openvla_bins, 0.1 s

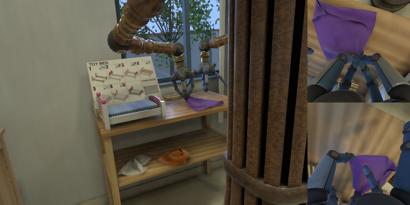R 353 -96 1427, 8 96 26, -7 27 -96, 43, tips 0 -31 179, 145 0 158, 0 31 179, -144 0 160. L 200 -50 1311, 22 93 30, -11 33 -94, 0, tips 0 11 178, 10 2 176, 1 -8 179, -10 0 179. Base. Camera 1144, -8 -96 -26

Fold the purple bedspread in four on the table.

130 127 129 128 124 127 58 128 128 128 128 128 128 128 128 128 127 128 127 127 129 128 130 129 126 0 128 128 128 128 128 128 128 128 128 128 128 128 128 128 128
